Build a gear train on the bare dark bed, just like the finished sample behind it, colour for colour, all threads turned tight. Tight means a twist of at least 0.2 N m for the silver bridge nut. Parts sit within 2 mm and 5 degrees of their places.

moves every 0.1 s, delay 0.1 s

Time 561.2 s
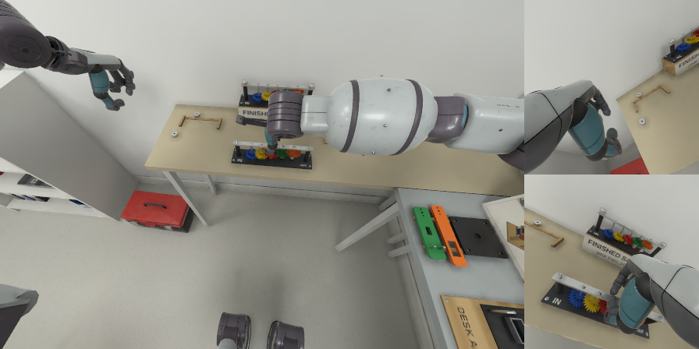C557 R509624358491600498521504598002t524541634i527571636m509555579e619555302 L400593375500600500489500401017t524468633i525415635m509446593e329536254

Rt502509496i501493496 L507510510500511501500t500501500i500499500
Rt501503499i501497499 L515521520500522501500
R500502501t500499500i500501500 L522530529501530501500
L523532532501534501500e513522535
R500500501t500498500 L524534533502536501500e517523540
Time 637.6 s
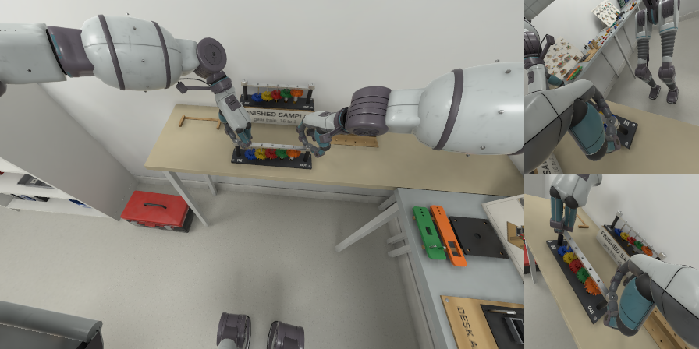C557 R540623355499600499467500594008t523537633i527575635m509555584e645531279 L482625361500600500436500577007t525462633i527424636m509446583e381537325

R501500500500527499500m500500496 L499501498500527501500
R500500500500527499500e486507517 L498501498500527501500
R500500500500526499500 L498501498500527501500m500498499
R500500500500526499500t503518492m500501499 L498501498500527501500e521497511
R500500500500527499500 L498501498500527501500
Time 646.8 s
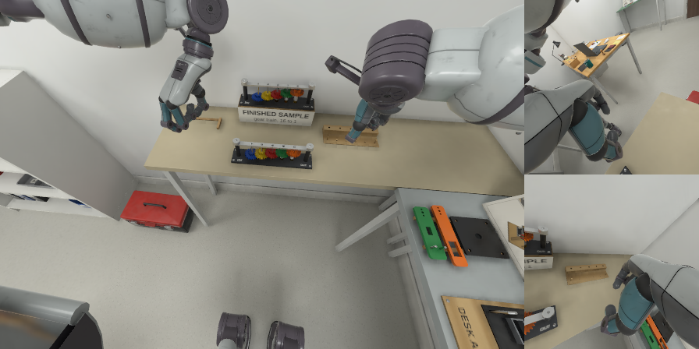C557 R567593341500600500578500562024t524527633i525589635m509554592e648522274 L453595352500600500552500586024t524473633i525411635m509446592e377514321

hold
hold
hold
hold
hold
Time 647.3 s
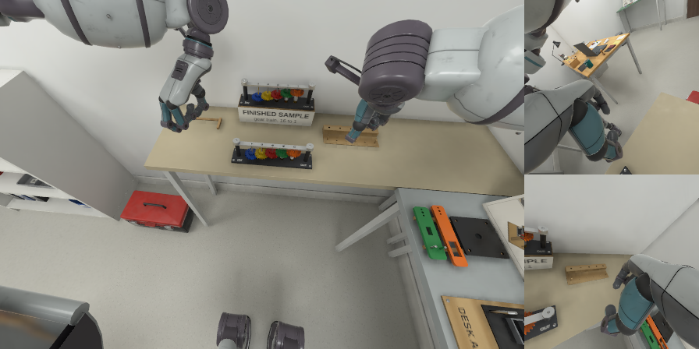C557 R567593341500600500578500562024t524527633i525589635m509554592e648522274 L453595352500600500552500585024t524473633i525411635m509446592e377514321

hold
hold
hold
hold
hold
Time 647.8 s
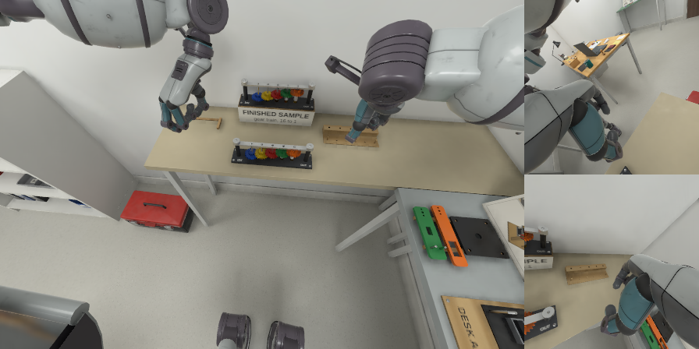C557 R567593341500600500578500562024t524527633i525589635m509554592e648522274 L453595352500600500552500585024t524473633i525411635m509446592e378514321

done
